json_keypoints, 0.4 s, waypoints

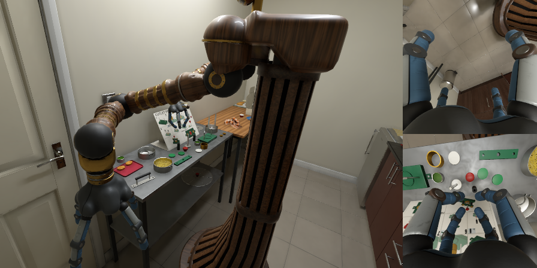R 507 -369 192, -19 5 -98, 89 43 -15, 41, tips 0 -30 179, 30 0 179, 0 30 179, -30 0 179. L 289 587 241, 0 0 -100, 0 -100 0, 195, tips 0 110 179, 110 0 179, 0 -110 179, -110 0 179. Base. Camera -58 900 731, 27 -88 -40, -94 -32 6
{"right": {"points": [530.1, -375.0, 310.0, 479.9, -382.5, 197.0, 534.4, -356.4, 187.6], "thumb": [0.0, -30.4, 179.1], "index": [30.2, -0.1, 178.8], "middle": [0.0, 30.3, 179.1], "ring": [-30.2, 0.1, 179.0]}, "left": {"points": [289.4, 586.4, 360.6, 289.1, 479.0, 240.3, 289.3, 694.4, 240.9], "thumb": [0.0, 109.7, 178.8], "index": [109.8, 0.0, 178.8], "middle": [0.0, -109.8, 178.8], "ring": [-109.8, 0.0, 178.8]}, "base": [0.0, 0.0, 0.000]}

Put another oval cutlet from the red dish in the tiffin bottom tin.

{"right": {"points": [578.3, -234.5, 300.9, 535.3, -243.1, 185.1, 590.6, -218.0, 178.8], "thumb": [0.0, -30.6, 179.2], "index": [30.4, -0.1, 179.2], "middle": [0.0, 29.5, 179.2], "ring": [-29.8, 0.2, 179.0]}, "left": {"points": [289.3, 586.9, 360.0, 289.0, 479.4, 239.8, 289.1, 694.8, 240.2]}, "base": [0.0, -0.2, 0.000]}
